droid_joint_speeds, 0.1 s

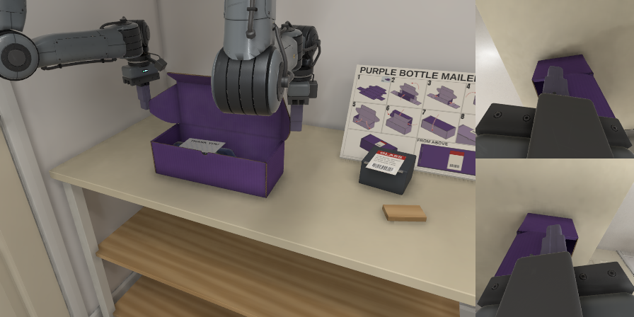R joints -19 4 -8 112 15 -93 63, 318 -227 194, 0 0 -100, -93 -36 0, 0. L joints -19 7 -13 113 39 -94 47, 304 243 193, -1 0 -100, 95 -31 -1, 0. Torso joints 762. Base. Camera -515 -485 567, 78 40 -47, 44 -90 -3

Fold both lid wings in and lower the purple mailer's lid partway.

[-0.05, 0.16, -0.40, 0.06, 0.03, 0.02, 0.25, 1.00, -0.06, 0.13, -0.36, 0.09, 0.01, 0.06, 0.21, 0.99, 0.000, 0.000, 0.000, 0.00]
